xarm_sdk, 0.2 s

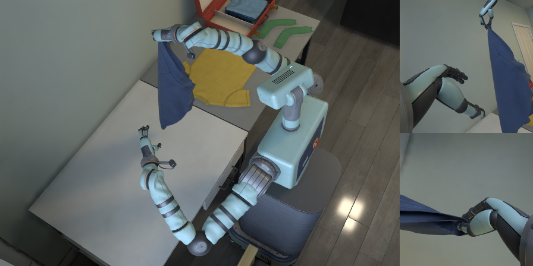R 563 26 857, 55 -55 -62, 77 62 14, 0, tips 16 33 104, 18 45 106, 3 40 102. L 457 297 604, 30 -76 -58, -75 19 -64, 71, tips 13 2 105, 18 -81 105, 3 -81 105. Base. Camera -186 842 1955, 31 -41 -86, -85 -53 -6
right.set_servo_cartesian([562.8, 26.4, 856.8, 167.1, 50.4, 118.5])
right.set_gripper_position(0)
right.move_thumb(15.5, 33.2, 104.3)
right.move_index(18.4, 45.2, 106.1)
right.move_middle(3.1, 39.8, 102.3)
left.set_servo_cartesian([457.0, 296.5, 604.1, -132.4, -30.5, -133.7])
left.set_gripper_position(744)
left.move_thumb(12.7, 2.3, 104.6)
left.move_index(17.8, -80.9, 105.5)
left.move_middle(3.5, -80.8, 105.3)
base.move(0.0, 0.0, 0.0)

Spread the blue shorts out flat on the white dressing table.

right.set_servo_cartesian([563.7, 25.6, 855.0, 167.2, 50.4, 118.6])
right.move_thumb(17.4, 65.2, 86.3)
right.move_index(15.1, 21.4, 93.1)
right.move_middle(3.9, 35.3, 99.7)
left.set_servo_cartesian([458.2, 296.2, 602.5, -132.4, -30.5, -133.6])
left.move_thumb(12.8, 2.0, 104.5)
left.move_index(17.8, -81.1, 105.4)
left.move_middle(3.6, -81.1, 105.3)
base.move(0.2, 0.1, 0.0)
